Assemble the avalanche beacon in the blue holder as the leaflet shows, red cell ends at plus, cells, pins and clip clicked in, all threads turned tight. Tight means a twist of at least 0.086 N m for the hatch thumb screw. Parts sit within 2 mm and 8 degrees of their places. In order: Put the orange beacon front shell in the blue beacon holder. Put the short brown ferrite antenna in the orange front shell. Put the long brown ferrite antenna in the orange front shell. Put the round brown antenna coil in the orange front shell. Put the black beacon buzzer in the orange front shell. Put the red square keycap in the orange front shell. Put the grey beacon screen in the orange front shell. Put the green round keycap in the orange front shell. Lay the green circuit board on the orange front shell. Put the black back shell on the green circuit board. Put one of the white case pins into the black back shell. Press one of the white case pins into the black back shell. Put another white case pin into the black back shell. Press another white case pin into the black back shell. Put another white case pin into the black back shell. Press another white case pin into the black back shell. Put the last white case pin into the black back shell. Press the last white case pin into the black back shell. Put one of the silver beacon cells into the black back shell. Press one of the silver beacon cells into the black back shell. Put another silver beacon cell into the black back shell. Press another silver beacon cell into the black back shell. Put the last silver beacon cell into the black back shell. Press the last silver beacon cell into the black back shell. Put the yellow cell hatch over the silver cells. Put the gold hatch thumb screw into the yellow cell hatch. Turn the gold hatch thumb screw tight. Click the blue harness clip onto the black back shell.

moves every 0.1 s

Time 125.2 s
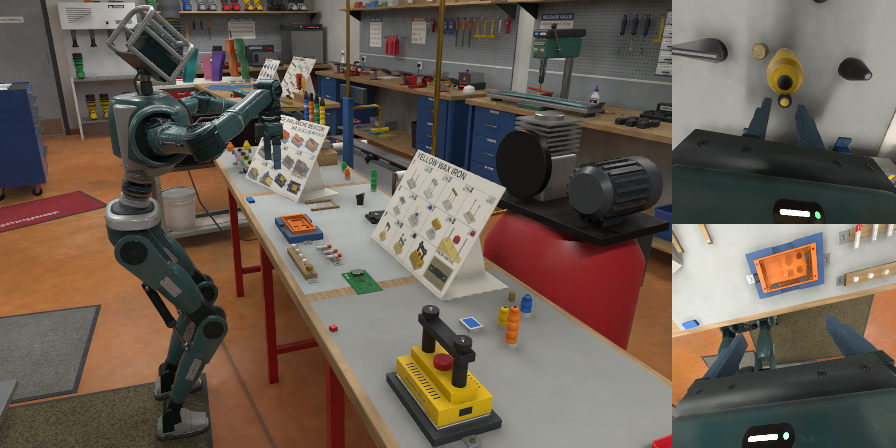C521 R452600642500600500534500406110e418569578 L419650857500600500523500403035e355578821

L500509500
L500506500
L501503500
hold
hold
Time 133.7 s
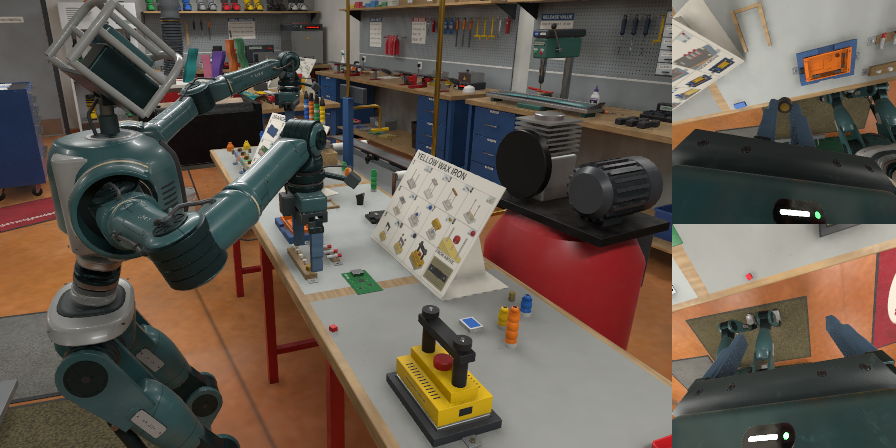C521 R487600470500600500531500405110e451569409 L464581674500600500488500401018e399551647

B497471500
B497472499
B497474499
B497476499
B497476499
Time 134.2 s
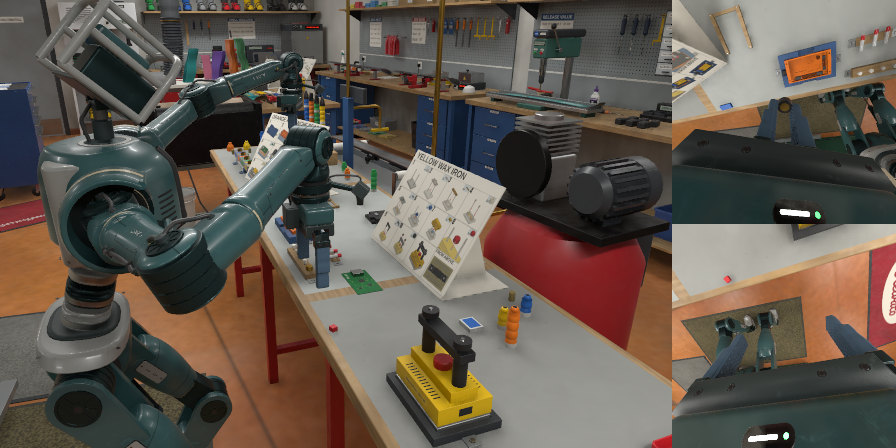C521 R490600455500600500531500405110e454569394 L468581659500600500488500401018e402551632

B497478500
B498479500
B498481499
B498483499
B498485500
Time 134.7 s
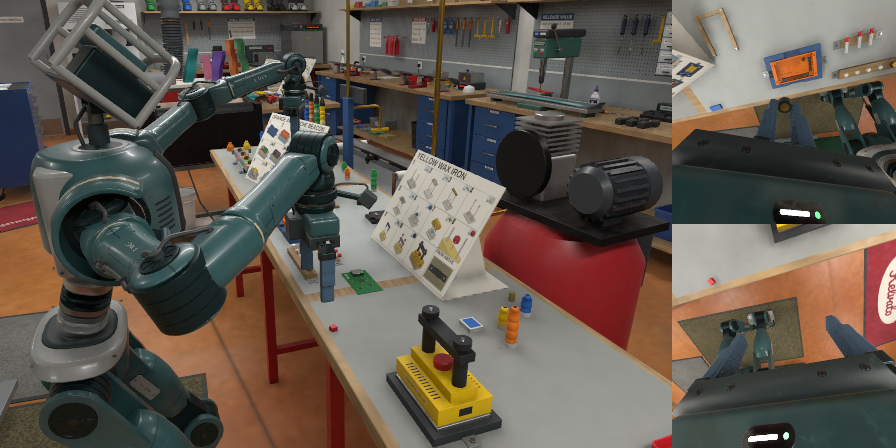C521 R492600444500600500531500405110e456569383 L470581648500600500488500401018e404551621

B498486500
B498487500
B499489500
B499491500
B499493499
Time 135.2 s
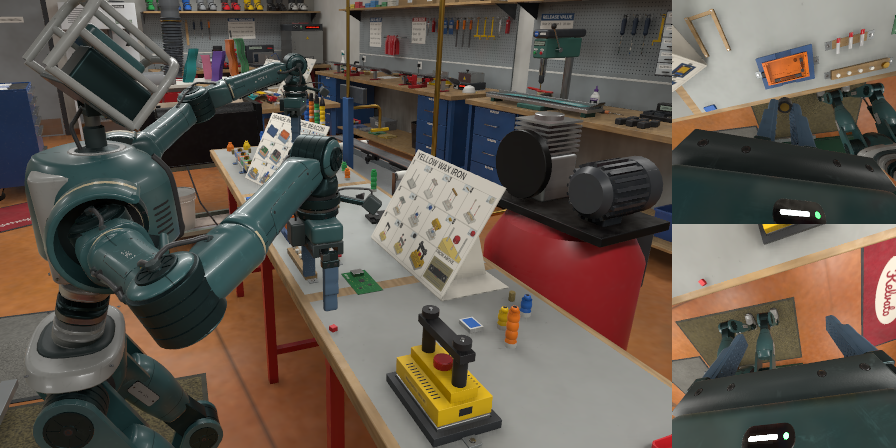C521 R493600438500600500531500405110e457569376 L471581642500600500488500401018e406551615

B499494499
B500496500
hold
hold
hold
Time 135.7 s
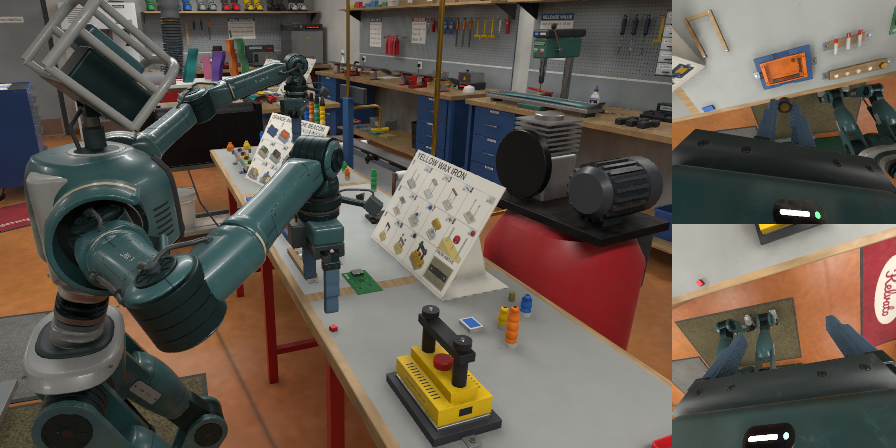C521 R494600437500600500531500405110e457569375 L472581641500600500488500401018e406551613

hold
hold
hold
hold
L502506500
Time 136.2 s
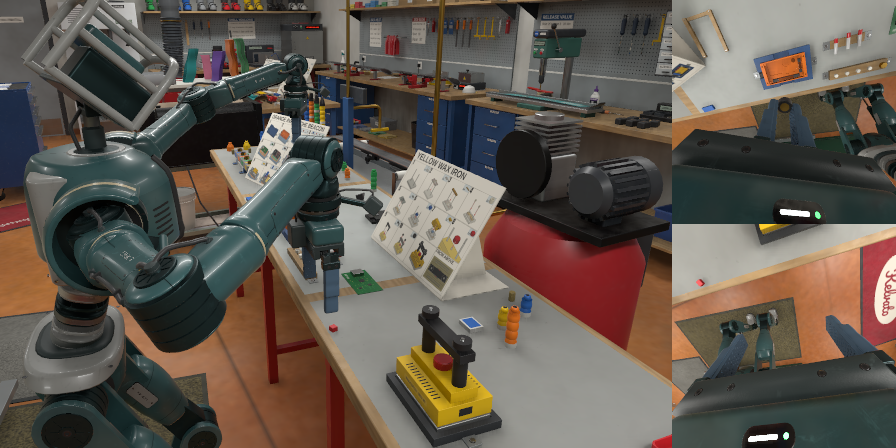C521 R494600437500600500531500405110e457569375 L472581641500600500488500401018e406551613

L505514499500499500500
L507526499500498500500
L508536499
L505542499500499500500
L502545499
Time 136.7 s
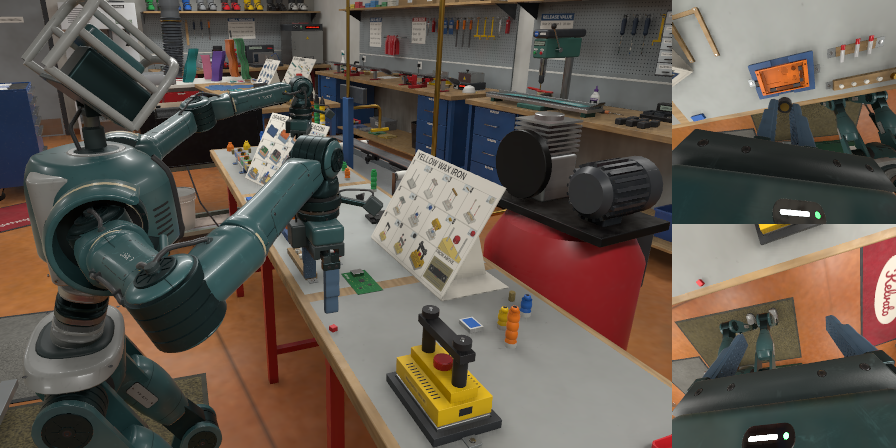C521 R494600437500600500531500405110e457569375 L475599640500600500490500400018e406557615

L501546499
L500548500
L500548500
L499549500
L499549500
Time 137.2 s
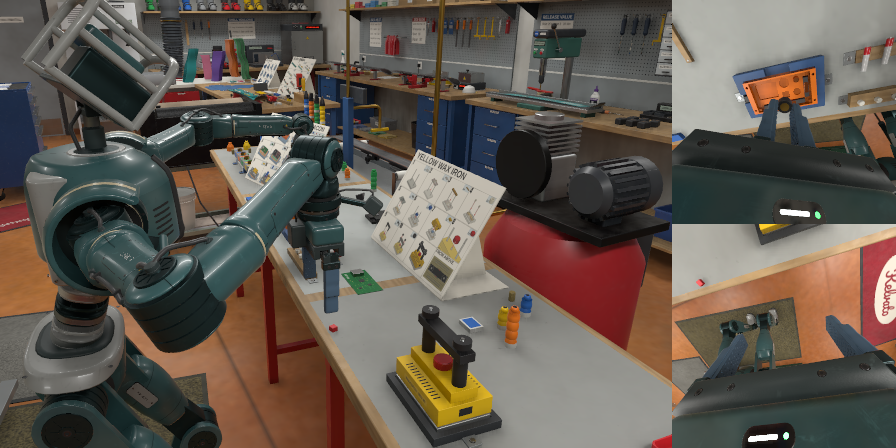C521 R494600437500600500531500405110e457569375 L475626640500600500490500400018e403568619

L499548500e501513501
L500540499e503511500
L500529499
L500518500
L500508501
